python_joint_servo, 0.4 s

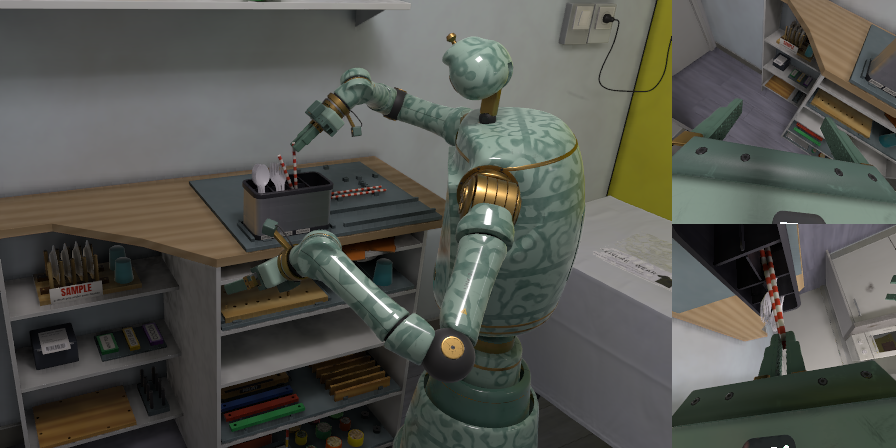R joints 97 47 -66 123 -138 90 17, 534 -113 247, 62 38 -69, -53 85 -1, 8. L joints 18 52 -1 122 -138 69 160, 535 299 92, 71 -41 -57, -49 -87 1, 110. Torso joints 273. Base. Camera 228 1472 782, 11 -90 -42, -99 -15 7
right.servo_j([1.698, 0.813, -1.156, 2.138, -2.417, 1.564, 0.299])
right.gripper.move(0.008)
left.servo_j([0.307, 0.913, -0.023, 2.127, -2.400, 1.207, 2.787])
left.gripper.move(0.110)
torso.move(0.273)
base.move(0.000, 0.000, 0.000)

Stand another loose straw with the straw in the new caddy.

right.servo_j([1.664, 0.808, -1.176, 2.132, -2.437, 1.546, 0.303])
right.gripper.move(0.017)
